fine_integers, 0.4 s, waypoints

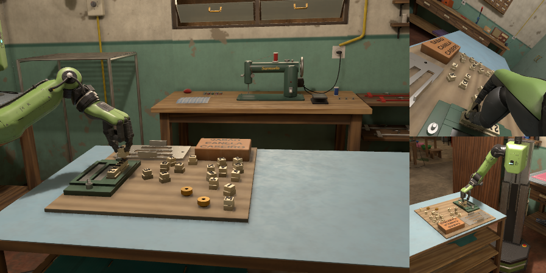R 423 -319 89, 13 -3 -99, 79 -60 12, 8, tips 15 29 124, 15 61 125, 6 44 71, -10 41 63. Base. Camera 296 -1374 407, 32 91 -27, 94 -34 -3
42266,-31866,8867,27290,13644,1628,833,1506,2932,12426,1540,6141,12518,619,4389,7089,-967,4058,6269,0,0,0

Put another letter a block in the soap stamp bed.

39371,-29237,8330,26318,15344,1805,0,1510,3215,12360,1597,5834,12478,611,4374,7061,-970,4059,6260,0,0,-2
